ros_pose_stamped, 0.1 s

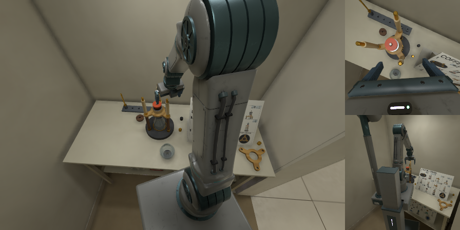R 494 -28 339, 27 3 -96, 10 -100 0, 110. Base. Head -19 52. Camera -5 126 861, 58 -21 -79, -33 -94 0
pose: {position: {x: 0.4937, y: -0.0280, z: 0.3394}, orientation: {x: -0.989, y: -0.047, z: -0.139, w: 0.008}}
gripper: {position: 0.1099}
base: {forward: 0.0000, left: 0.0000, turn_left: 0.000}
head: {pan: -0.338, tilt: 0.903}

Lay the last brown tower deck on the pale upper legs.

pose: {position: {x: 0.4716, y: -0.0580, z: 0.3315}, orientation: {x: -0.990, y: -0.035, z: -0.133, w: 0.004}}
gripper: {position: 0.1100}
